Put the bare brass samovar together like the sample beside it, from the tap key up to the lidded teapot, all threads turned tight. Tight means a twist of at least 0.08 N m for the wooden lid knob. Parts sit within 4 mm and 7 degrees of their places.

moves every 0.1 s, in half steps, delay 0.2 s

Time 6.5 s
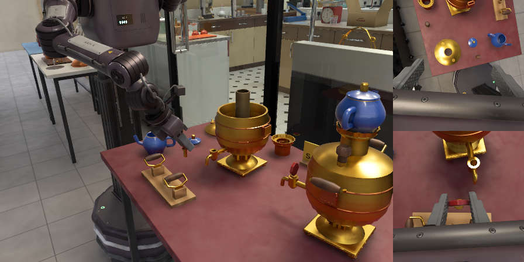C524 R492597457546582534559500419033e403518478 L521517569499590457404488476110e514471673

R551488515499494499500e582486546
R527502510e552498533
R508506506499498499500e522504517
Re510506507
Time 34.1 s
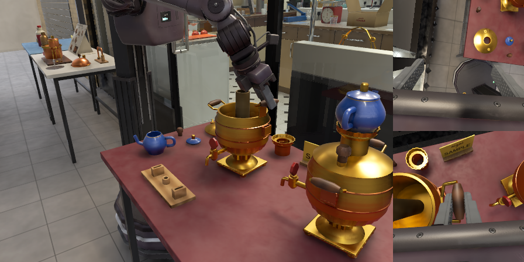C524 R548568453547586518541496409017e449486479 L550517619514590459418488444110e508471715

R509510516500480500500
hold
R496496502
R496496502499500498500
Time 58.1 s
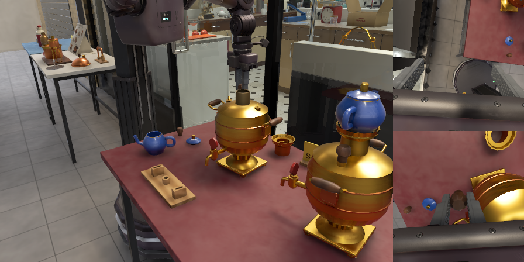C524 R535573513500600500551500414025e470481490 L550517619514590459418487444110e509472715

R453464418501480502500e445468485
R459488433500484500500
R468508453500490500500
R481514476
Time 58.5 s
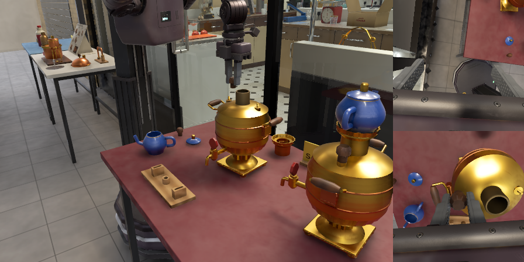C524 R525563496500600500563500422025e457471486 L550517619514590459418487444110e509472715

R491512491498498501500
hold
hold
hold
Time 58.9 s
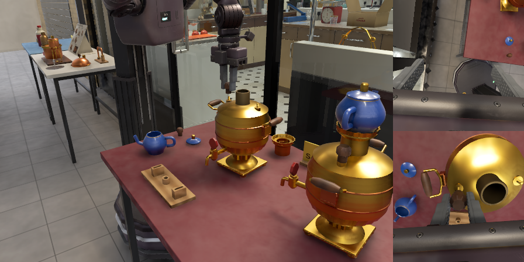C524 R522566491499600500566500425025e452472484 L550517619514590459418488444110e509471715

hold
R498500501501500497500
R500504500
R500508500
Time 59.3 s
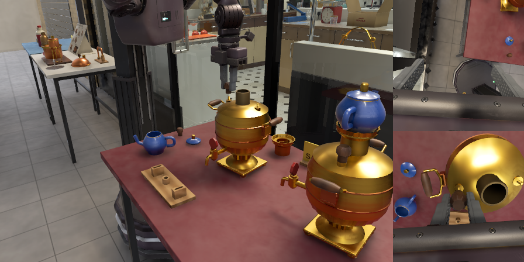C524 R522566491499600499566500425025e453472484 L550517619514590459418488444110e509471715

R498510501
R498512501
R497516499
R497514499
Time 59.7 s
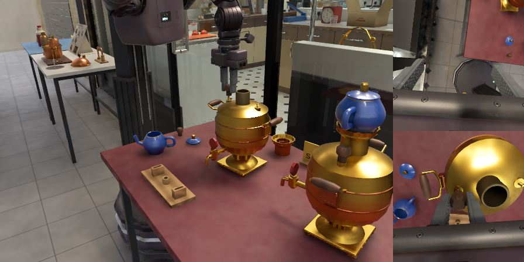C524 R522568491500600500566500425025e452473483 L550517619514590459418488444110e509471715

R498510501
R498506501
hold
hold
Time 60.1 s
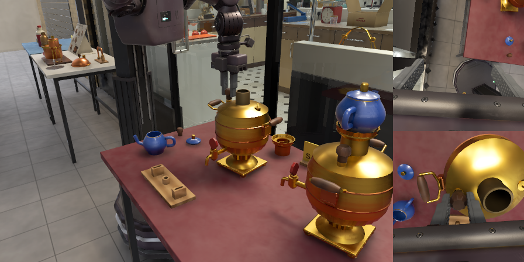C524 R522571491500600500566500425025e453475483 L550517619514590459418488444110e509471715

R497500499502546499500
R497500499502592499500
R496502502502606499500
R496502502502606499500e501512497
R498502501502606499500
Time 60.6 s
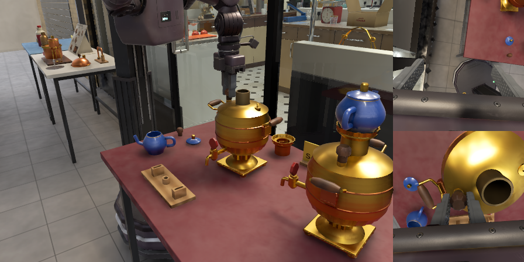C524 R522571491500600500537500407025e453477482 L550517619514590459418488444110e509471715

R498502501502606499500
R498502501502606499500e502506499
R498502501502606499500
R498502501502606499500e499506498
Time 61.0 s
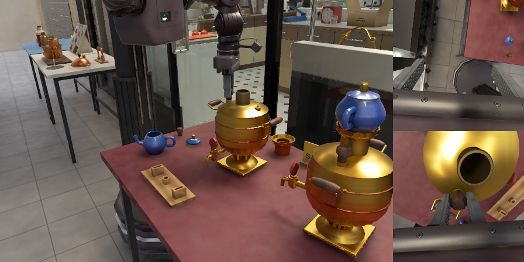C524 R522571491500600500466500406025e452480481 L550517619514590459418488444110e509472715

R498502501502606499500e501494502
R497502499502608499500
R496502500502608499500e497500499
R496502500502606499500e500498500
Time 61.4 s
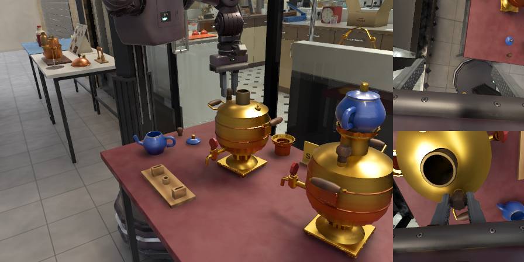C524 R522571491500600500405500469025e452480482 L550517619514590459418488444110e509472715

R498502501502606499500
R498502501502606499500e500500500
R498502501501606497500
R498502501502606499500e499508498
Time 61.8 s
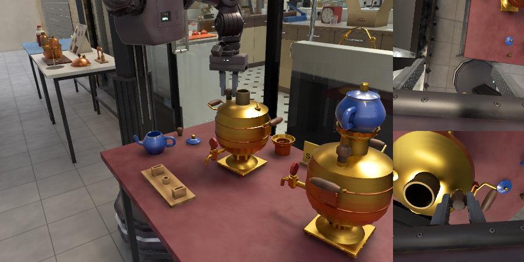C524 R522571491500600500413500549025e452481481 L550517619514590459418488444110e509471715

R498502501502606499500e503498501
R496502502502606499500
R496502502502606499500e502506499
R496502500502608499500e503494503
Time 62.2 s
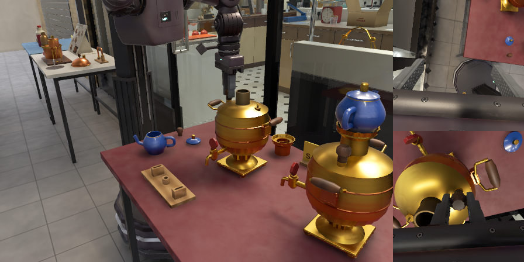C524 R523571491501600500476500597025e452480481 L550517619514590459418488444110e509471715

R496502502502600499510
R496502502502562499509
R497502499
hold
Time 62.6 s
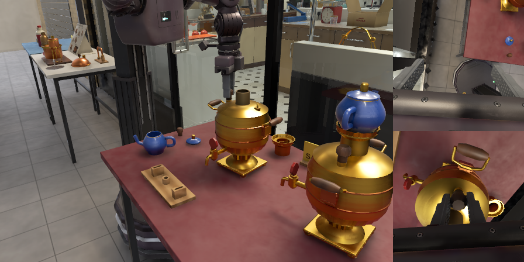C524 R522571491501600500553500585025e452480481 L550517619514590459418488444110e509472715

hold
hold
hold
hold
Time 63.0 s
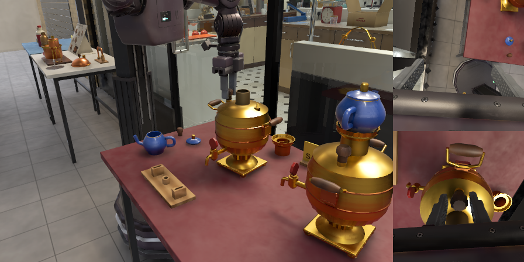C524 R522572490501600500560499580034e452481481 L550517619514590459418488444110e509472715

hold
R498498501500456500500
R498498501498412501500e508480508
R498498501497396499500
R498498501499396498500
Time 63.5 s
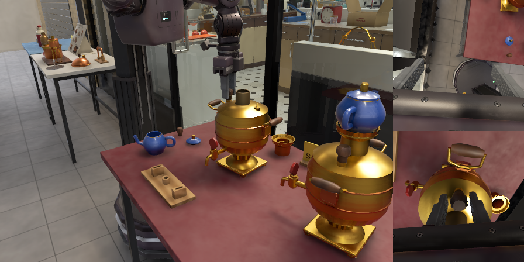C524 R522572491501600500549499587034e452481481 L550517619514590459418488444110e509472715

R498500501500396500500e508484508
R498500501500394500500
R498498501500394500500
R496498502497396499500
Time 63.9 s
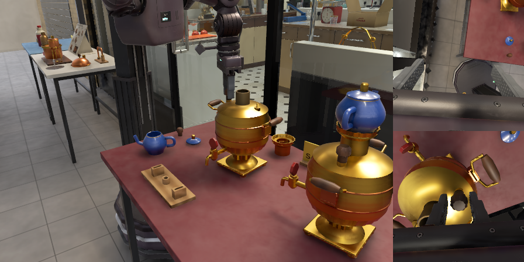C524 R522572491501600501472500596034e452477482 L550517619514590459418488444110e509472715

R497498499497396499500
R497498499500396500500e505498502
R498500501500396500500e501506497
R496500502499394498500
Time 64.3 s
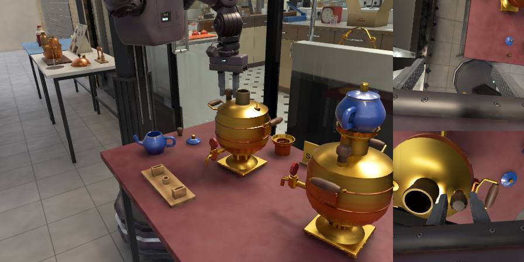C524 R522572491501600500411501545034e453473484 L550517619514590459418488444110e509472715

R497500499499396498500e502504499
R498498501497396499500
R496500502498396501500e505500502
R498498501500396500500e504504500
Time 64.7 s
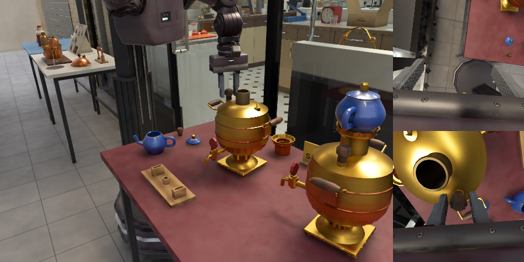C524 R522572491501600501403501477034e453474483 L550517619514590459418488444110e509472715

R497500499500396500500
R497498499499396498500e503502501
R498498501499394498500
R496500502498394501500e504504500
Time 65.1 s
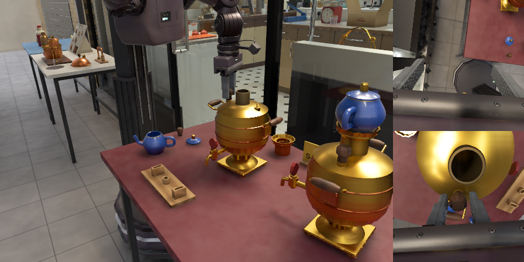C524 R522572491500600501458501409034e453474484 L550517619514590459418488444110e509472715

R498498501498396501500
R497500499500396500500e504502500
R497498499499396498500
R497500499499396498500e503500501
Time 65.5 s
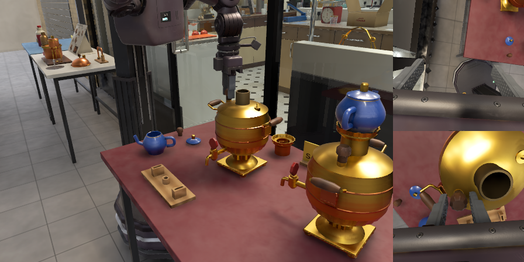C524 R522572491500600500537500407034e454474484 L550517619514590459418488444110e509472715

R498498501500396500500e504508498
R498498501500402500500
R498500501500440500500
R498498501500480500500
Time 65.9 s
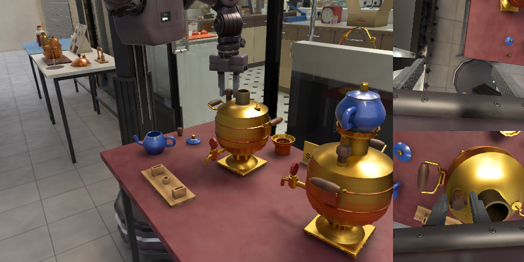C524 R522572491501600500592500462034e453474483 L550517619514590459418488444110e509472715

hold
R497498499500500500466
hold
hold
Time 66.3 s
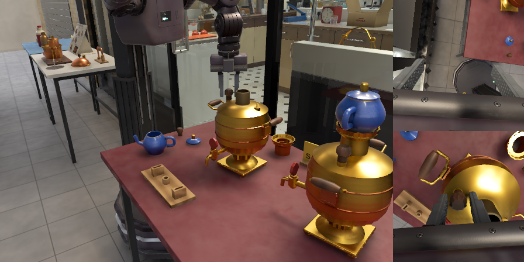C524 R522572491500600500599500488034e453473484 L550517619514590459418488444110e509472715

hold
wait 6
R497500503
hold
hold
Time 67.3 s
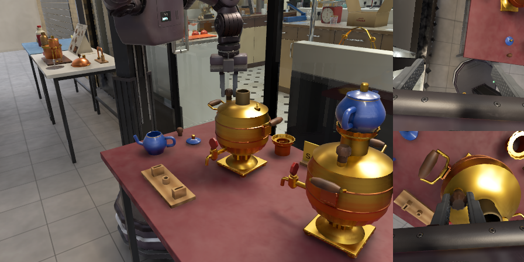C524 R522572490500600500599500488025e453473484 L550517619514590459418488444110e509472715

hold
R498500501500544500500
R498500501500590500500
R497500499500604500500
